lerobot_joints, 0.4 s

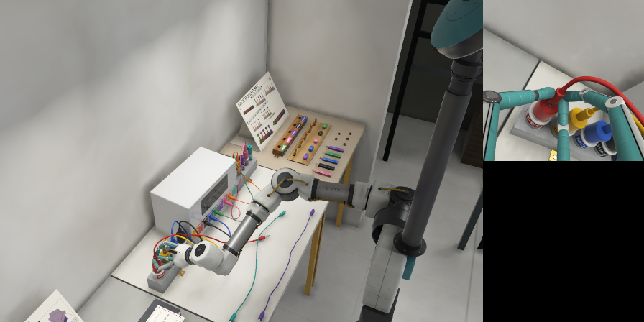R joints 90 -2 -121 75 36 -67 -163, 796 126 1014, 82 -9 -56, -7 -100 7, 5, tips 0 -20 198, 4 2 200, -3 1 199. Torso joints 430. Base. Camera 20 981 2341, 35 -70 -62, -90 -44 0
{"j1.pos": 90.2, "j2.pos": -2.3, "j3.pos": -121.1, "j4.pos": 74.6, "j5.pos": 35.9, "j6.pos": -67.1, "j7.pos": -162.9, "grip.pos": 3, "thumb_x.pos": 0.0, "thumb_y.pos": -19.7, "thumb_z.pos": 197.5, "index_x.pos": 3.8, "index_y.pos": 1.7, "index_z.pos": 199.6, "middle_x.pos": -2.9, "middle_y.pos": 1.5, "middle_z.pos": 199.4, "t1.pos": 430.2, "forward.pos": 0.0, "left.pos": 0.0, "turn_left.pos": 0.0}

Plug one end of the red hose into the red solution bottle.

{"j1.pos": 89.2, "j2.pos": -0.3, "j3.pos": -122.4, "j4.pos": 75.5, "j5.pos": 33.1, "j6.pos": -62.9, "j7.pos": -163.5, "grip.pos": 28, "thumb_x.pos": 0.0, "thumb_y.pos": 9.3, "thumb_z.pos": 186.5, "index_x.pos": -37.2, "index_y.pos": -21.3, "index_z.pos": 173.6, "middle_x.pos": 36.1, "middle_y.pos": -20.5, "middle_z.pos": 173.4, "t1.pos": 429.7, "forward.pos": -0.1, "left.pos": -0.3, "turn_left.pos": 0.1}
